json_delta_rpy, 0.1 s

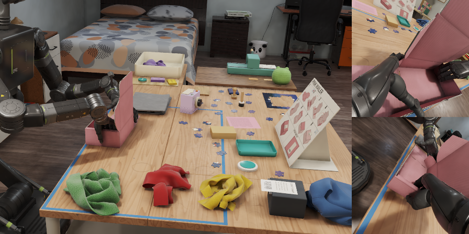R 499 -111 770, 0 0 -100, 0 100 0, 3, tips 15 41 122, 16 58 124, 5 59 125, -13 60 121, -28 59 109. L 502 100 801, -5 -89 -46, -99 -3 15, 96, tips 16 36 107, 21 -129 108, 5 -130 108, -13 -131 105, -30 -124 85. Base. Camera 1050 -1658 1523, -14 92 -37, 98 17 4

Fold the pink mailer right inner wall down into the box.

{"right": {"position": {"x": -0.1, "y": -2.1, "z": -0.1}, "grip": 0.00}, "left": {"index": {"index_x": -0.1, "index_y": -1.4, "index_z": 0.4}, "middle": {"middle_x": -1.0, "middle_y": -0.1, "middle_z": -0.1}}}
